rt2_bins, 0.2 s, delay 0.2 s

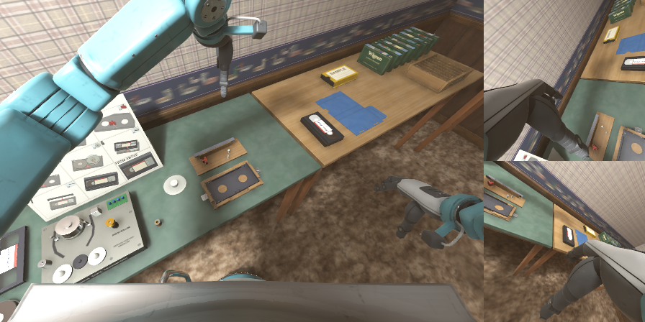R 298 -364 957, 0 0 -100, 100 0 0, 96, tips 15 -12 123, 21 106 124, 4 106 125. L 566 41 1144, 0 0 -100, -100 0 0, 72, tips 15 12 123, 16 -105 124, 6 -44 74. Base. Head 0 55. Camera 118 0 1420, 58 0 -82, 0 -100 0

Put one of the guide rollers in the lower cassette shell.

0 129 128 107 128 131 128 0 128 128 128 128 128 128 128 128 128 128 128 109 128 128 128 64 128 128 128 128 128 128 128 128 128 128 128 128 128 128
